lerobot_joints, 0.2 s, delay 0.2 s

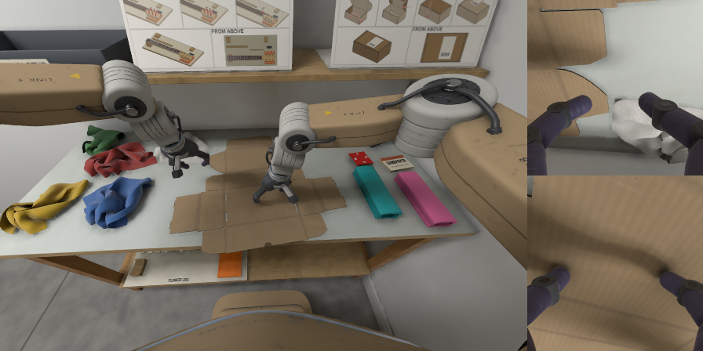R joints 97 2 -108 84 -64 -5 55, 444 -43 819, 21 12 -97, -46 89 1, 78, tips 0 -47 146, 0 47 147. L joints 108 23 -111 91 -66 -7 75, 524 203 893, 38 0 -92, -11 99 -5, 40, tips 0 29 146, 0 -28 146. Torso joints 442. Base. Head -3 49. Camera 104 -3 1308, 66 -3 -75, -5 -100 0
{"right_j1.pos": 97.0, "right_j2.pos": 2.2, "right_j3.pos": -107.6, "right_j4.pos": 83.7, "right_j5.pos": -64.5, "right_j6.pos": -4.8, "right_j7.pos": 54.6, "right_grip.pos": 62, "right_thumb_x.pos": 0.0, "right_thumb_y.pos": -47.5, "right_thumb_z.pos": 146.1, "right_index_x.pos": 0.0, "right_index_y.pos": 47.2, "right_index_z.pos": 146.8, "left_j1.pos": 107.9, "left_j2.pos": 22.7, "left_j3.pos": -110.7, "left_j4.pos": 90.8, "left_j5.pos": -66.4, "left_j6.pos": -6.8, "left_j7.pos": 74.8, "left_grip.pos": 32, "left_thumb_x.pos": 0.0, "left_thumb_y.pos": 28.6, "left_thumb_z.pos": 146.0, "left_index_x.pos": 0.0, "left_index_y.pos": -28.0, "left_index_z.pos": 146.3, "t1.pos": 442.2, "forward.pos": 0.0, "left.pos": 0.0, "turn_left.pos": 0.0, "pan.pos": -2.9, "tilt.pos": 48.8}

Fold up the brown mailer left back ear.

{"right_j1.pos": 96.1, "right_j2.pos": 2.1, "right_j3.pos": -108.1, "right_j4.pos": 83.2, "right_j5.pos": -63.9, "right_j6.pos": -5.0, "right_j7.pos": 54.2, "right_grip.pos": 63, "right_thumb_x.pos": 0.0, "right_thumb_y.pos": -48.7, "right_thumb_z.pos": 146.4, "right_index_x.pos": 0.0, "right_index_y.pos": 47.0, "right_index_z.pos": 147.6, "left_j1.pos": 107.8, "left_j2.pos": 22.6, "left_j3.pos": -110.6, "left_j4.pos": 90.5, "left_j5.pos": -66.4, "left_j6.pos": -6.5, "left_j7.pos": 74.6, "left_grip.pos": 34, "left_thumb_x.pos": 0.0, "left_thumb_y.pos": 30.6, "left_thumb_z.pos": 147.0, "left_index_x.pos": 0.0, "left_index_y.pos": -30.0, "left_index_z.pos": 147.3, "t1.pos": 441.8, "forward.pos": 0.0, "left.pos": -0.1, "turn_left.pos": 0.0, "pan.pos": -2.9, "tilt.pos": 48.8}
